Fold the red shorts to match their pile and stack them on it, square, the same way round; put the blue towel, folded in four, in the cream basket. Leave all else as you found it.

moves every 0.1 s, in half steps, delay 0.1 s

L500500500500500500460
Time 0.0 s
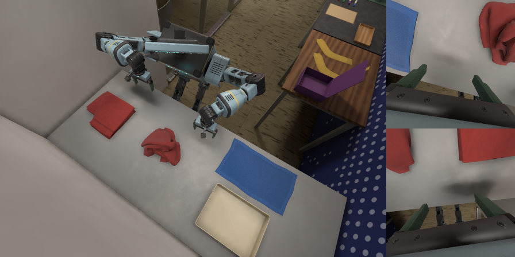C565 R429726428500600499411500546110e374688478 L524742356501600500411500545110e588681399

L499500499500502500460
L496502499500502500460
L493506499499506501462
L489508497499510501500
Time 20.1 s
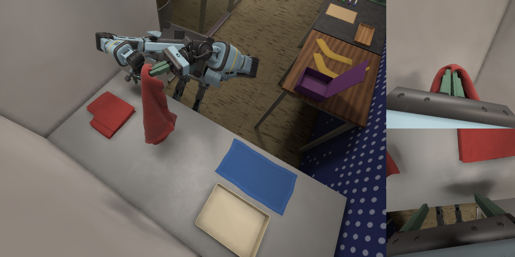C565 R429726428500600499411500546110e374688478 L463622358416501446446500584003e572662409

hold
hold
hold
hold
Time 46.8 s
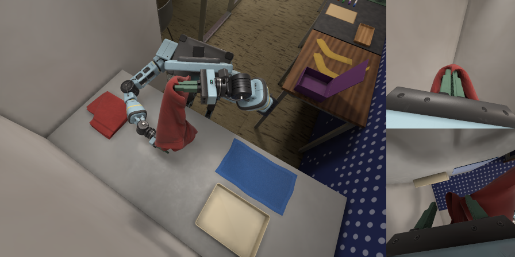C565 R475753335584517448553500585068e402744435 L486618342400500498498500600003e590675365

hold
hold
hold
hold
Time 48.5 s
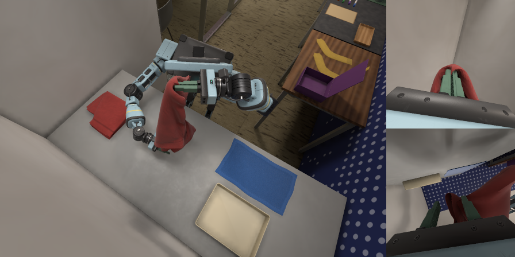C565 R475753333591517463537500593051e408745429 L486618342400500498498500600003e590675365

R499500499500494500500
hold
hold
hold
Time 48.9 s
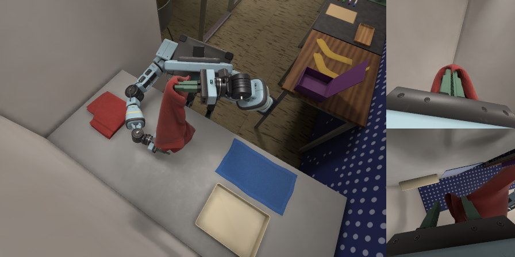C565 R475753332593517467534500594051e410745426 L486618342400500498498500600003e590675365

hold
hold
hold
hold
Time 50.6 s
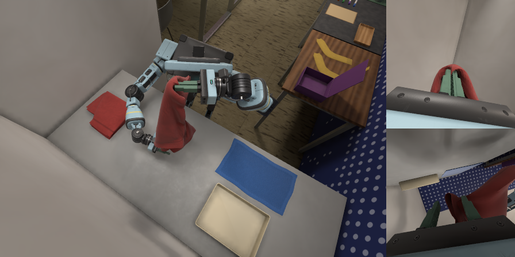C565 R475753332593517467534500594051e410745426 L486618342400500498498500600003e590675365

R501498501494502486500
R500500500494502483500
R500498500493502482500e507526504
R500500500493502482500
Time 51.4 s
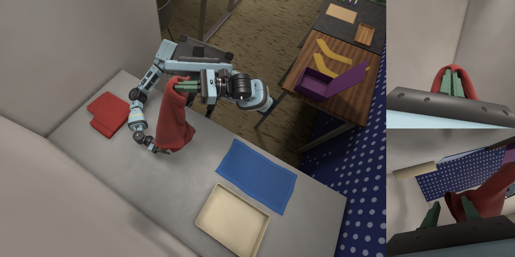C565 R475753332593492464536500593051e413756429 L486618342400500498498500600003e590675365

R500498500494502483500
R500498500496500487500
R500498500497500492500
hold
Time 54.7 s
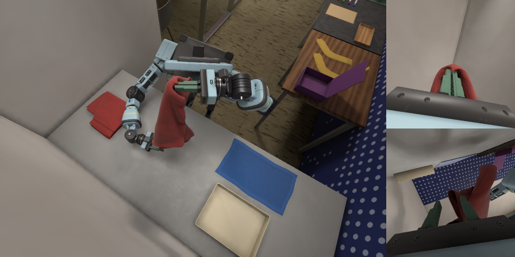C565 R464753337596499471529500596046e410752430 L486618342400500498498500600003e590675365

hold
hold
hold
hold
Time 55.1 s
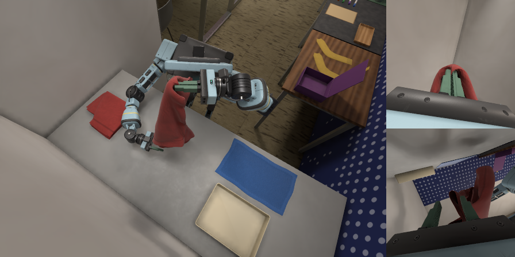C565 R464753337596500471529500596046e409752430 L486618342400500498498500600003e590675365

hold
hold
hold
hold
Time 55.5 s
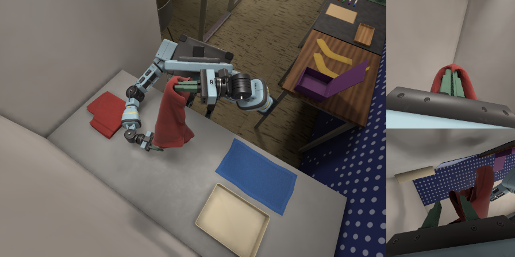C565 R464753337596500471529500596046e409752430 L486618342400500498498500600003e590675365

hold
hold
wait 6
R501500499
R504500499
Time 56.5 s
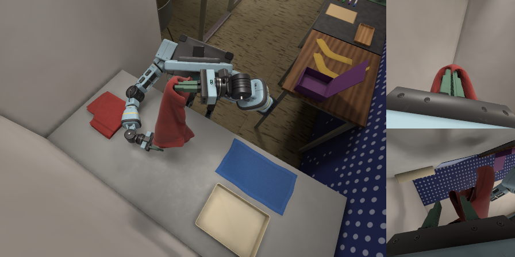C565 R464753337596500471529500596046e409752430 L486618342400500498498500600003e590675365

R508500497
R513500496
R517500494
R517500494
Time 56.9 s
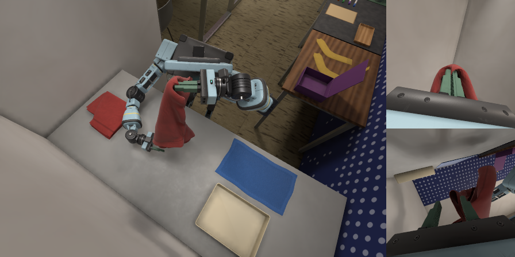C565 R466753336596500471529500596046e410752429 L486618342400500498498500600003e590675365

R517500494
R517502494
R517502494499498499500
R515502493
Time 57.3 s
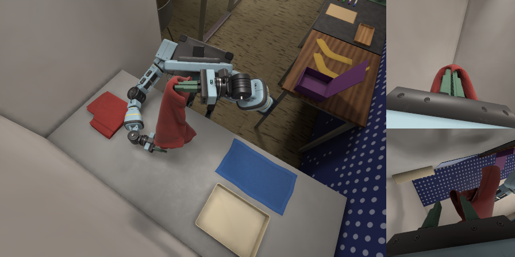C565 R470753335596500471529500596046e412752428 L486618342400500498498500600003e590675365

R515500493
R514500494
R511500497
hold
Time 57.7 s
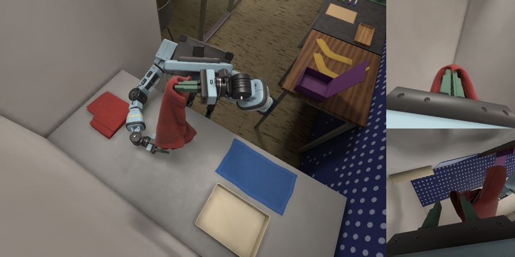C565 R473753334596500472528500596046e414752426 L486618342400500498498500600003e590675365

R503500500
hold
hold
hold
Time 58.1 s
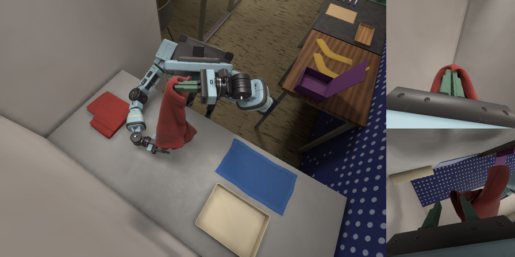C565 R473753334596500472528500596046e414752426 L486618342400500498498500600003e590675365

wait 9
R500502500
R500504500
R500508503
R500510503
R499512501503502500500
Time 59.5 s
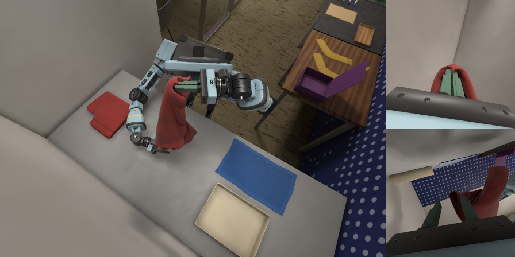C565 R473754334596500472528500596046e415753426 L486618342400500498498500600003e590675365

R499510501
R500508503
R500506503
R500504500
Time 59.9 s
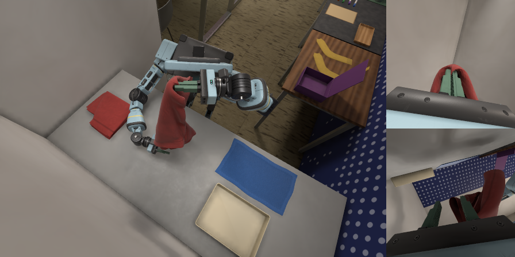C565 R473756334596500471529499596046e414754427 L486618342400500498498500600003e590675365

Re497494500
hold
hold
hold
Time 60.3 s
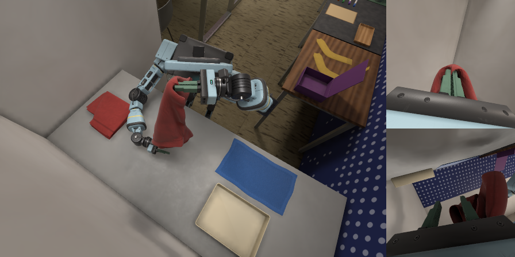C565 R473757334596500471529499596046e414753427 L486619342400500498498500600003e590675365

hold
hold
hold
hold
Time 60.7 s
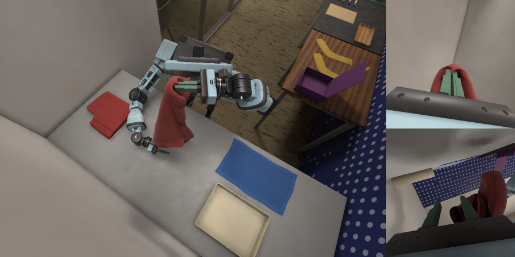C565 R473757334596500471529499596046e414753427 L486618342400500498498500600003e590675365

hold
hold
hold
hold
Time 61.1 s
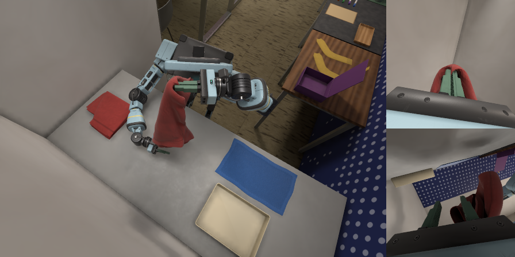C565 R473757334596500471529499596046e414753427 L486618342400500498498500600003e590675365

hold
hold
hold
hold
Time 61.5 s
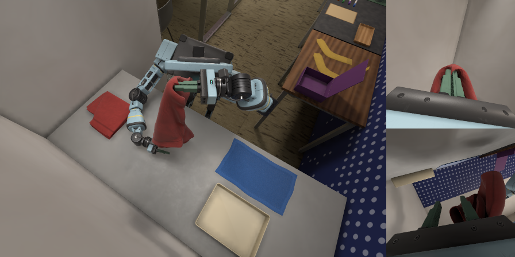C565 R473757334596500471529499596046e414753427 L486618342400500498498500600003e590675365

hold
hold
hold
hold
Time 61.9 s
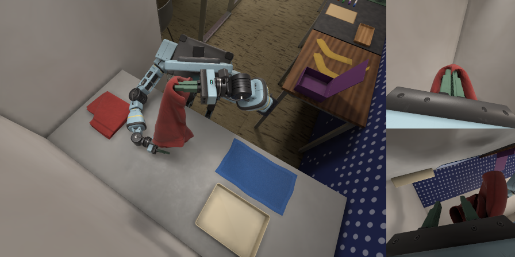C565 R473757334596500471529499596046e414753427 L486618342400500498498500600003e590675365

hold
hold
hold
hold
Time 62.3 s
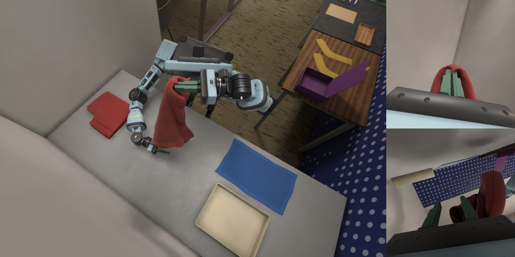C565 R473757334596500471529499596046e414753427 L486618342400500498498500600003e590675365

hold
hold
hold
hold
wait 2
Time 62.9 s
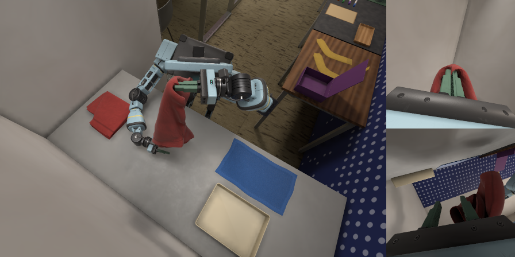C565 R473757334596500471529499596046e414753427 L486618342400500498498500600003e590675365

hold
hold
hold
hold
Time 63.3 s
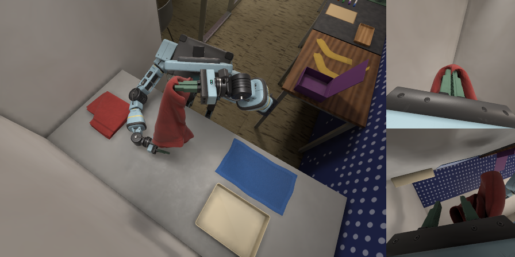C565 R473757334596500471529499596046e414753427 L486618342400500498498500600003e590675365

hold
hold
R500498500494500503500
R500498503487500504500
R500496503477500506500
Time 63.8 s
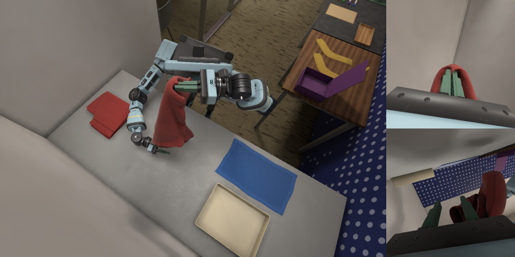C565 R473757334596500471529501596046e414753427 L486618342400500498498500600003e590675365

R500494503470500507500
R501492501466500509500
R503492503465500510500
R501492504465500510500
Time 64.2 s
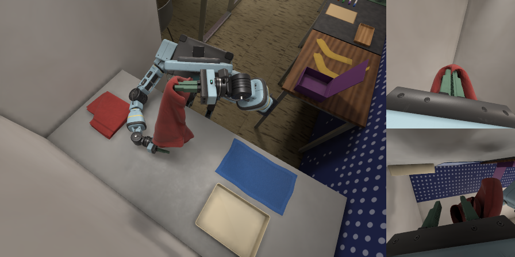C565 R473756335596500471529522593046e414755427 L486618342400500498498500600003e590675365

R501492504466500512500
R500492503466500512500
R501494501468500510500
R501496501475500506500
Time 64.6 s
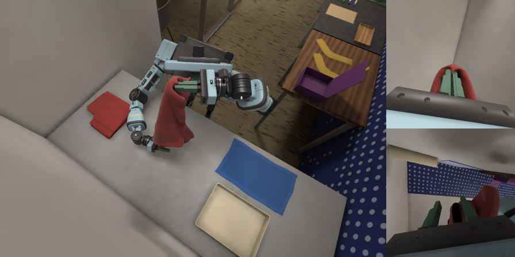C565 R474754335596500471525547584046e414756428 L486618342400500498498500600003e590675365

R501496501484500504500
R501498501492500503500
hold
hold
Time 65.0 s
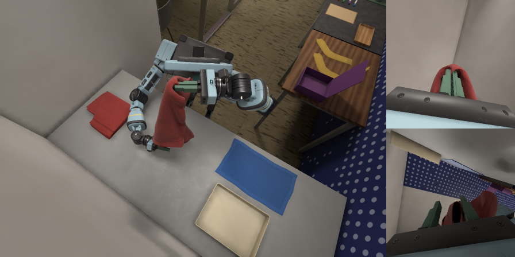C565 R474753335596500471523559577046e414757428 L486618342400500498498500600003e590675365

R500500500501500499487
hold
R500500500500500500500
hold
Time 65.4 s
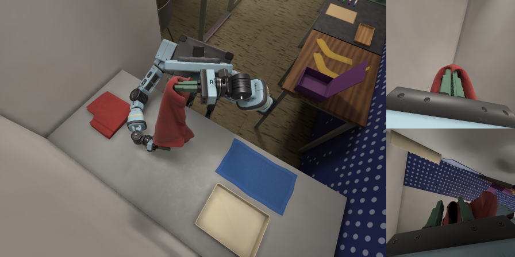C565 R474753335596500471524559577033e414757428 L486618342400500498498500600003e590675365

R500498500500500500489
hold
hold
R499500501500500500490
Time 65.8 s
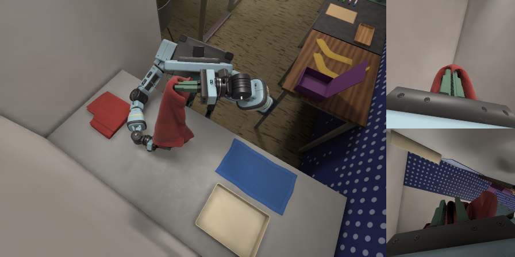C565 R474753335596500471524559577022e414757428 L486618342400500498498500600003e590675365

hold
R500500500500500500497
hold
R500500500500500500495
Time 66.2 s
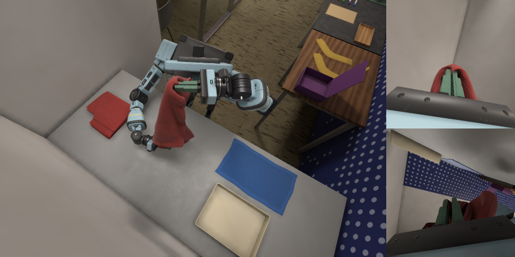C565 R474753336596500471524559577008e414757428 L486618342400500498498500600003e590675365

hold
hold
hold
hold
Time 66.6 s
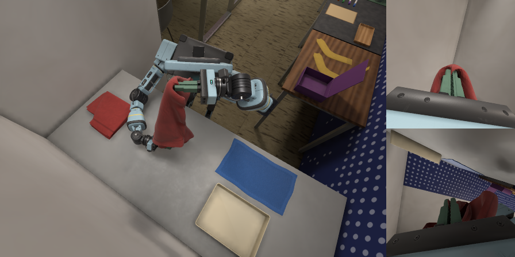C565 R474753336596500471524559577003e414757428 L486618342400500498498500600003e590675365

hold
hold
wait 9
Re511518500
Re520528500
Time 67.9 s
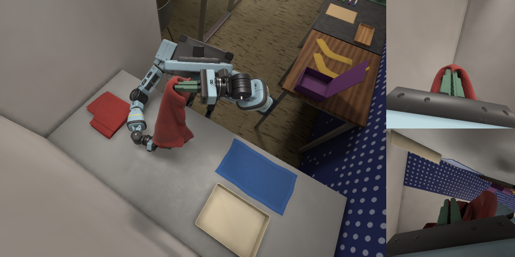C565 R474753336596500471524559577003e414757428 L486618342400500498498500600003e590675365

Re523530500
R500498500e523526500
Re524526498
R499498501
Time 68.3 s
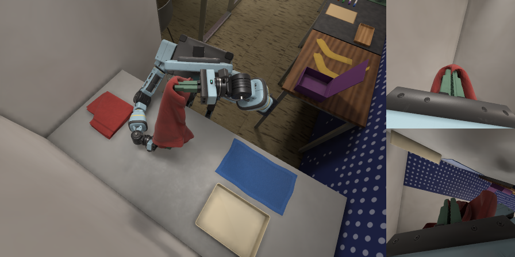C565 R474753336596500471524559577003e419763428 L486618342400500498498500600003e590675365

R496498501499502501500 L503498500
R493496502499506501500 L504498499
R492496503499506501500 L506498500
R490494502497506500500 L506500500
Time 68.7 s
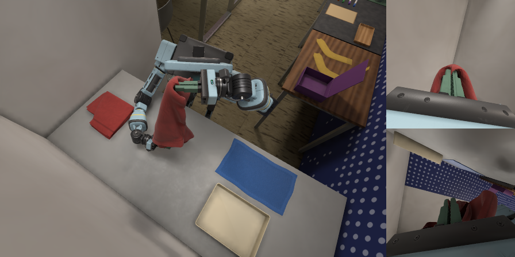C565 R473753336595500469525559576003e419765429 L487618342400500498498500600003e590675365

R486492503497506500500 L507500498
R484492504499508501500 L508500497
R482490504499510501500 L511500497
R479488505499514501500 L511500497
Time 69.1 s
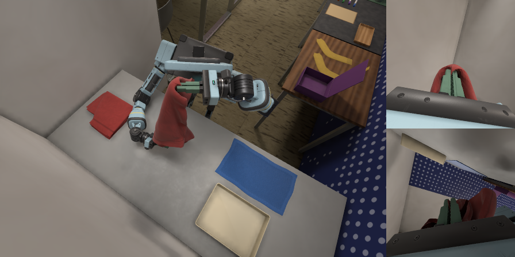C565 R470751337593501464528561574003e417766432 L488619341400500498498500600003e591675365

R477486506496514501500 L513500496
R473484507496516501500 L514502497
R470482507496518501500 L517502497
R469480509496520501500 L518502496
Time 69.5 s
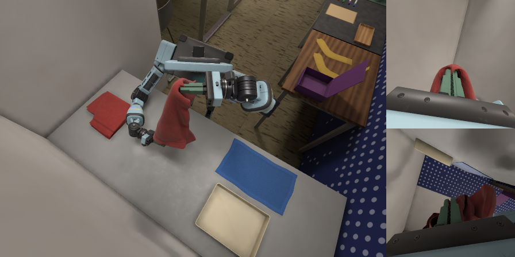C565 R465748338588501453536563569003e412767437 L491619340400500498498500600003e593676365

R466478509497520503500e475504534 L518504493
R462476510497522503500 L517506494
R459474510494524503500 L517508494
R500498500500500500500 L493498502
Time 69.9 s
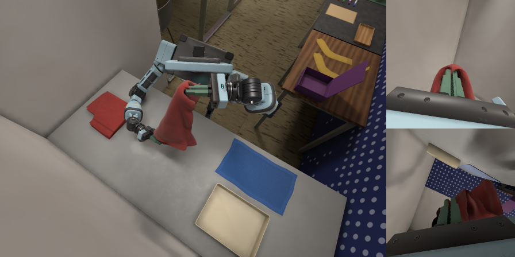C565 R460744339583502444542565564003e407767443 L496620339400500498498500600003e596678364

R500500500
hold
hold
hold
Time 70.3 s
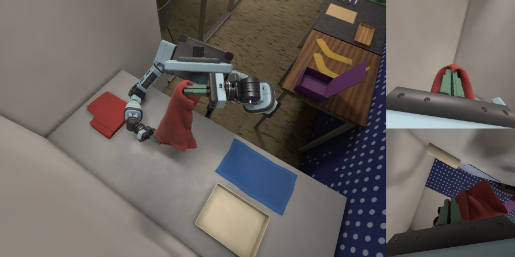C565 R459744339583502444542565564003e407767443 L494620340400500498498500600003e595677364

hold
hold
hold
hold
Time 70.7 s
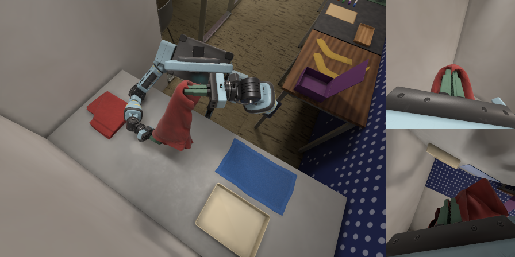C565 R460744339583502444542565564003e407767443 L494620340400500498498500600003e595677364

hold
hold
hold
hold
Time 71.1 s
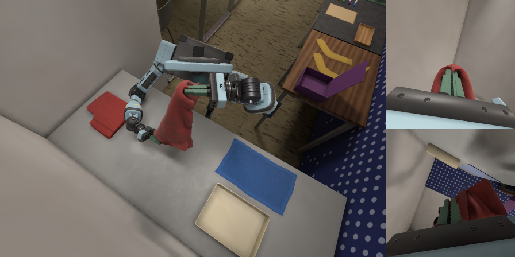C565 R460744339583502444542565564003e407767443 L494620339400500498498500600003e595677364

hold
hold
hold
Re486484503
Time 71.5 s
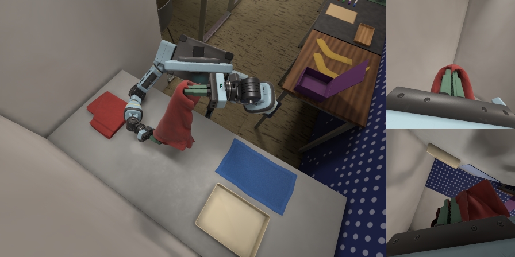C565 R460744339583502444542565564003e407767443 L494620339400500498498500600003e595677364

Re473466505
Re469458506
Re473458505
R500502500e476458505
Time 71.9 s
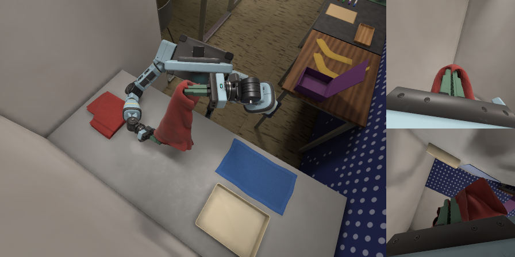C565 R460744339583502444542565564003e402761444 L494620340400500498498500600003e595677364

Re477458503
Re480460500
Re483460500
R501500501e486460500
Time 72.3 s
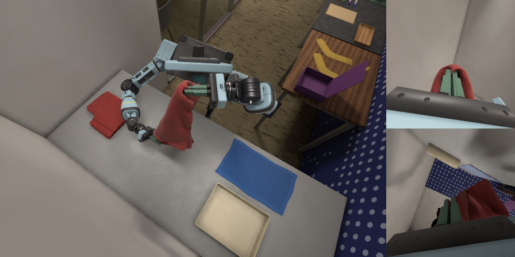C565 R460744339583501444542565564003e398752444 L494620339400500498498500600003e595678364

Re489464500 L500498500
hold
hold
hold
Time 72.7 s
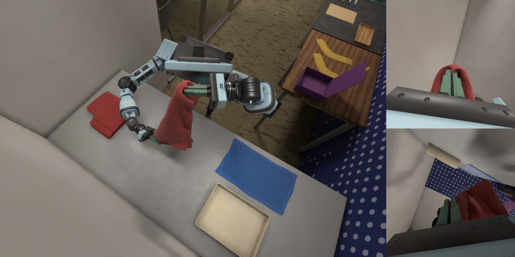C565 R460744339583501444542565564003e395746444 L494620339400500498498500600003e595677364

hold
R500500500
hold
hold
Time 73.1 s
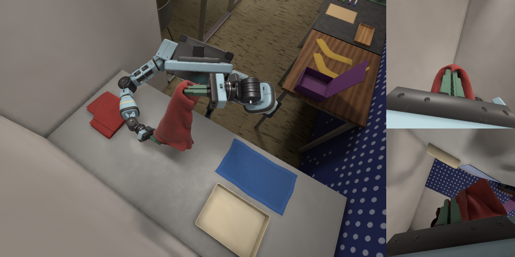C565 R460744339583501444542565564003e395746444 L494620339400500498498500600003e595677364

hold
hold
hold
hold
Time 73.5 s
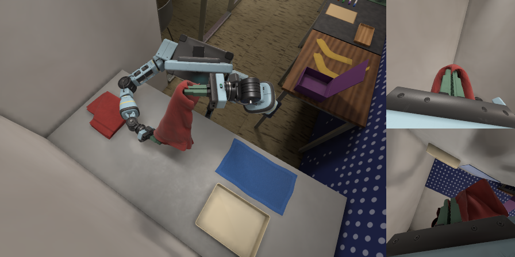C565 R460744339583501444542565564003e395746444 L494620339400500498498500600003e595677364

hold
hold
hold
hold
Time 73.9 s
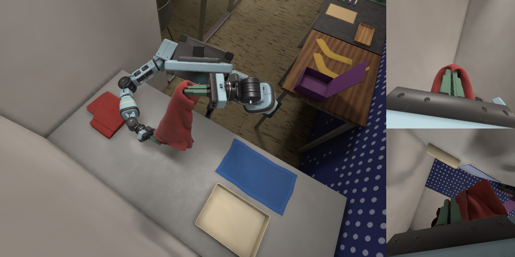C565 R460744339583501444542565564003e395746444 L494620339400500498498500600003e595677364

hold
hold
hold
hold
hold
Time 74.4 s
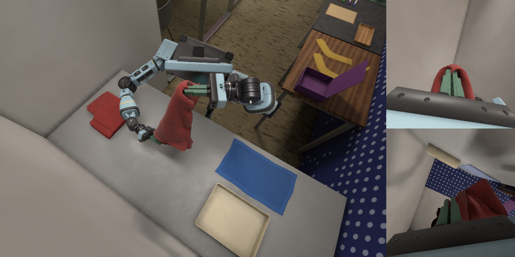C565 R460744339583501444542565564003e395746444 L494620339400500498498500600003e595677364

hold
hold
hold
hold
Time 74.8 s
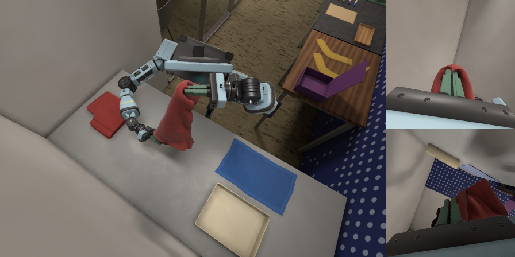C565 R460744339583501444542565564003e395746444 L494620339400500498498500600003e595677364

hold
hold
hold
hold
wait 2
